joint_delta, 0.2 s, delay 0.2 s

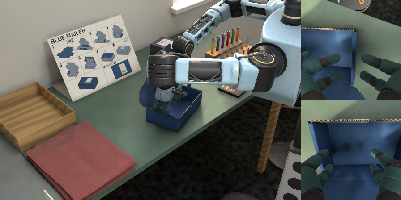R joints 87 20 -111 92 86 -68 -17, 451 -45 889, 1 0 -100, -1 100 0, 83, tips 19 -51 132, 19 48 132, -19 50 132, -19 -47 132. L joints 96 36 -121 105 91 -54 -23, 434 111 892, 0 -14 -99, -2 99 -14, 34, tips 19 25 110, 19 -25 110, -19 -25 109, -19 25 109. Torso joints 760. Base. Camera -128 1197 1807, 41 -70 -58, -86 -51 0

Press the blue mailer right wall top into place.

R504517484507504512489504t500500500i500504499m500502499r500495499 L500500500500500500500501t500500499i500499501m500500500r500499500 B500500500
